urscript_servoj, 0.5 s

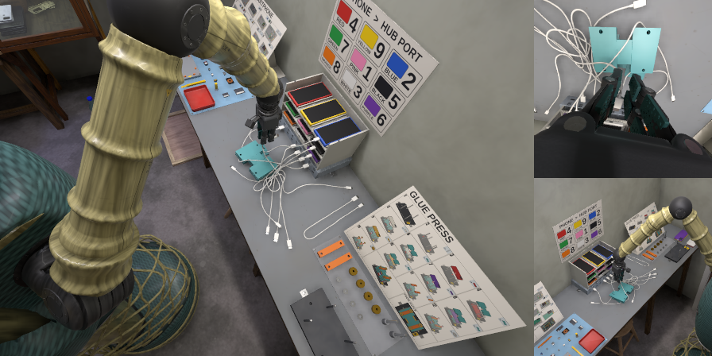R joints 145 -1 3 108 -6 -34 39, 724 -201 153, 5 -4 -100, 52 85 -1, 15. Torso joints 653. Base. Camera 191 -501 943, 44 21 -87, 59 -80 10
servoj([2.5339, -0.0137, 0.0488, 1.8920, -0.1039, -0.5995, 0.6834])
rq_move(221)
set_torso([0.653])
set_base([0.000, 0.000, 0.0000])

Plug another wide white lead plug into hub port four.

servoj([2.3680, -0.0194, 0.0512, 1.7485, -0.1106, -0.5685, 0.6605])
rq_move(255)
set_base([0.000, 0.000, 0.0006])
